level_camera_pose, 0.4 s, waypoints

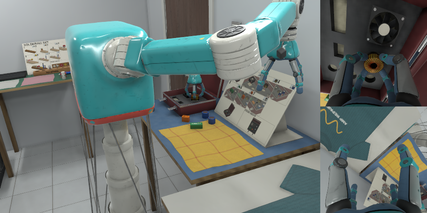R 333 276 801, 0 100 0, -34 0 94, 126, tips 0 -73 123, 72 0 123, 0 72 123, -72 0 123. L 157 565 1532, -1 100 -1, 17 1 98, 40, tips 0 26 124, 26 0 123, 0 -27 123, -28 0 123. Base. Camera 620, -3 37 93, 100 7 0
R583569450500600500466500594126t500500500i500500500m500500500r500500500 L539641633499600499517501598040t500500500i500500500m500500500r500500500 B500500500

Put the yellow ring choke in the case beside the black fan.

L539644633499600499517501598025t500487495i483500493m499518492r518500493
